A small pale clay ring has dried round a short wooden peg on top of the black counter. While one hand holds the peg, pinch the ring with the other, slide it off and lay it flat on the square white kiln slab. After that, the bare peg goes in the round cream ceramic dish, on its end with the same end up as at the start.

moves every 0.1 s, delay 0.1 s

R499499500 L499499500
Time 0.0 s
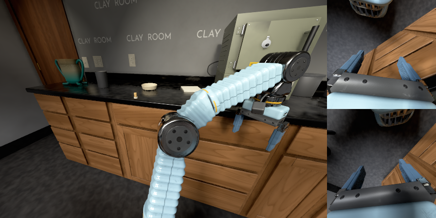C526 R622576233500600500452500587094e571549180 L573569321500600500452500588094e506549304

R499496500 L499496500
R499489499e501491501 L499489500e501491500
R499480499e500482500 L499481499e501482500
R499474499e501478501 L499475499e502478500
R500474500e502479502 L500473499e504479500
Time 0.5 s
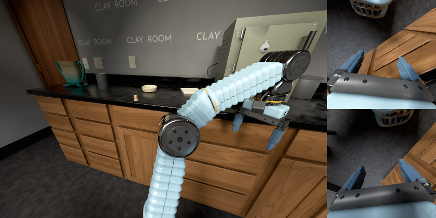C526 R622575233500600500452500587094e571550181 L573568321500600500452500588094e506550304

R500476500e501479502 L500475500e503479500
R499478500e500479501 L499478500e500479500
R499483500e499479498 L499483499e497479500
Re499486497 Le496486501
R499497499
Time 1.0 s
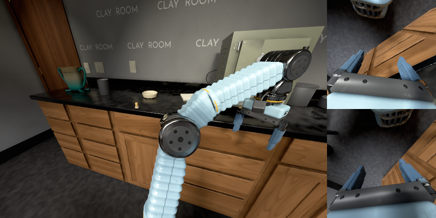C526 R622576233500600500452500587094e571550181 L573569321500600500452500588094e506550304

hold
L499498500
hold
R499498501 L498498500
R497498504501502501500 L495498501498497499500
R493498509502504502500 L491498503496493498500
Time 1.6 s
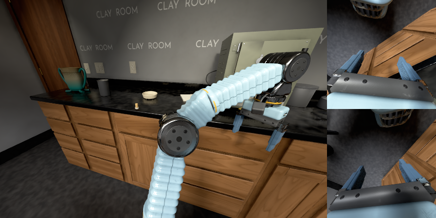C526 R622576233500600500452500587094e571549180 L573569321500600500452500588094e505549304

R487497518504506504500 L483497507493486496500
R481496527506509507500 L476497509489480494500
R477495535508512509500 L469496512486475492500
R475494540509514510460 L466495515485471491460
R473493541509514510460 L464495516485469491460
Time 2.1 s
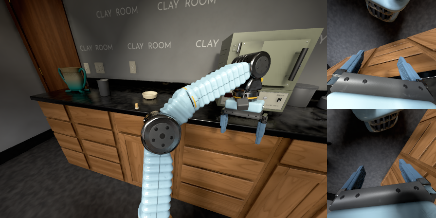C526 R615575244491599509465488593094e572549184 L563569325511598486429518569094e492549306

R473494541509514511460 L465495516486469491460
R474493541510514511460 L465495517487468491460
R474493541510513511473 L465495518488468491468
R474493541509513512500 L465495518489468491500
R474493542509513513500 L465494519489468491500
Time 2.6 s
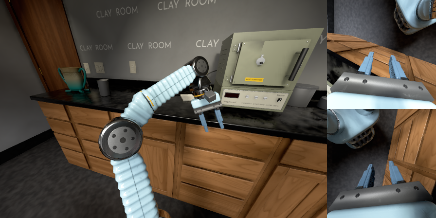C526 R601572266476593529493469595036e573549189 L545567335540589476411543511037e468551302

R475493542510513513500 L465494520490468491500
R475493540509513513500 L466495520491468490500e467512479
R475492540509513514500 L465494520491468489500
R474492541509513514500 L464494521491468489500
R475492541508513514500 L465494522492468489500
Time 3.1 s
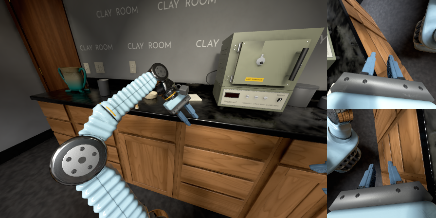C526 R587569289464580549525458587036e573549193 L526565345566575493432555452034e449557290

R476491541508513515500 L464495522493468488500
R476491540508514516500 L463494522493468487500
R476492540507514516500 L463494521493468487500
R476492540507513516500 L463494521493468486500
R477491540507513516500 L463494522493469486500e499504471
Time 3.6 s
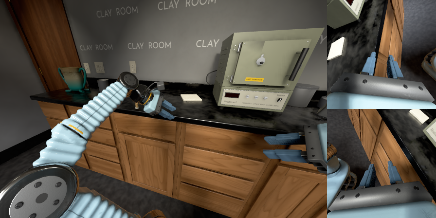C526 R574566311459562567557460572036e572549199 L507563358576559526486555418034e442561273

R477491540506514516500 L462494522493469485500
R477491540505514516500 L461494521493469484500
R477492539505514516500 L461494520493470484500
R478492539505514517500 L461495521493470484500
R478492540505515517500 L460495521492470483500
